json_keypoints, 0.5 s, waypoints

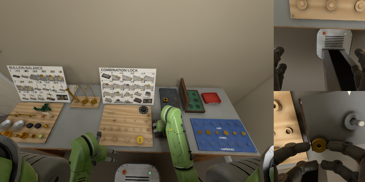R 338 -149 77, 0 0 -100, -15 -99 0, 27, tips 18 -22 131, 18 21 131, -18 9 130, -18 -10 130. L 188 187 121, 0 0 -100, 0 -100 0, 126, tips 18 74 147, 18 -74 147, -18 -74 147, -18 74 147. Base. Camera 104 2 807, 61 1 -79, 2 -100 0
{"right": {"points": [337.5, -149.3, 196.5, 341.2, -125.9, 76.6, 334.3, -172.6, 76.5], "thumb": [18.5, -21.9, 130.5], "index": [18.4, 21.2, 130.5], "middle": [-18.4, 9.4, 129.9], "ring": [-18.4, -9.7, 129.8]}, "left": {"points": [187.8, 187.3, 240.6, 187.7, 114.2, 120.6, 187.7, 260.3, 120.6], "thumb": [18.4, 74.0, 146.6], "index": [18.4, -74.1, 146.5], "middle": [-18.4, -74.1, 146.5], "ring": [-18.4, 74.1, 146.5]}, "base": [0.0, 0.0, 0.000]}

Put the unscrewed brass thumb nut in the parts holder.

{"right": {"points": [349.6, -134.8, 205.2, 374.6, -126.5, 85.2, 325.2, -144.3, 85.2], "thumb": [18.5, -24.9, 130.8], "index": [18.4, 24.9, 130.7], "middle": [-18.4, 23.5, 130.0], "ring": [-18.4, -23.9, 130.4]}, "left": {"points": [188.5, 187.3, 240.5, 188.2, 114.3, 120.4, 188.3, 260.4, 120.5]}, "base": [-0.2, -0.1, 0.000]}
